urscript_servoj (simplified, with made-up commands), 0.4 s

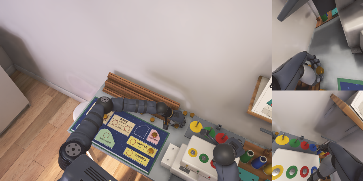R joints 92 34 -62 95 -118 99 -128, 599 -146 1108, 0 0 -100, 100 0 0, 96, tips 15 -12 123, 21 106 124, 4 106 125, -13 107 122, -28 104 102. L joints 69 36 -84 74 74 -40 3, 660 153 778, 2 -2 -100, -80 59 -3, 24, tips 15 -26 124, 24 -65 125, 6 -64 125, -10 -40 66, -22 -39 60. Torso joints 631. Camera 115 -188 2085, 32 45 -83, 80 -60 -2
right: servoj([1.6047, 0.5865, -1.0766, 1.6569, -2.0629, 1.7205, -2.2359])
right: rq_move(0)
right: set_thumb([0.015, -0.012, 0.123])
right: set_index([0.021, 0.106, 0.124])
right: set_middle([0.004, 0.106, 0.125])
right: set_ring([-0.013, 0.107, 0.122])
right: set_little([-0.028, 0.104, 0.102])
left: servoj([1.1996, 0.6337, -1.4602, 1.2939, 1.2842, -0.7060, 0.0466])
left: rq_move(191)
left: set_thumb([0.015, -0.026, 0.124])
left: set_index([0.024, -0.065, 0.125])
left: set_middle([0.006, -0.064, 0.125])
left: set_ring([-0.010, -0.040, 0.066])
left: set_little([-0.022, -0.039, 0.060])
set_torso([0.631])

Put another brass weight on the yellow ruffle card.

right: servoj([1.6046, 0.5876, -1.0762, 1.6592, -2.0626, 1.7211, -2.2349])
left: servoj([1.2252, 0.6548, -1.4609, 1.3371, 1.2831, -0.7299, 0.0671])
left: rq_move(236)
left: set_thumb([0.016, -0.037, 0.122])
left: set_index([0.023, -0.058, 0.124])
left: set_middle([0.006, -0.063, 0.124])
left: set_ring([-0.010, -0.040, 0.063])
left: set_little([-0.021, -0.039, 0.057])
